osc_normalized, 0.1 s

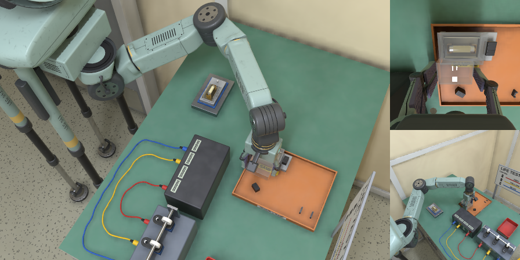R 747 -35 34, 0 0 -100, 100 -4 0, 72. Base. Camera 870 -547 1118, -27 43 -86, 90 43 -7

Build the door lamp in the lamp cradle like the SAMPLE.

[0.000, 0.000, 0.000, 0.000, 0.000, 0.000, -0.17, 0.000, 0.000, 0.000]
